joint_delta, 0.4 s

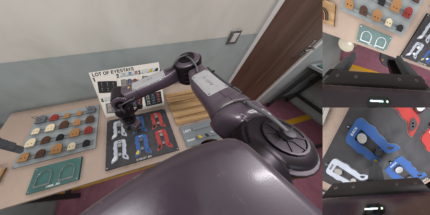R joints 87 19 -109 92 -70 -4 44, 450 -48 26, 0 0 -100, -87 -49 0, 0. L joints -22 131 22 108 -71 34 129, 446 362 273, 0 0 -100, 0 -100 0, 110. Torso joints 797. Base. Head -31 53. Camera 119 -37 632, 51 -32 -80, -52 -85 0

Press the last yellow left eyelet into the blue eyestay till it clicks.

R489496494488510493492500 L498501500498501500500500 B500500500
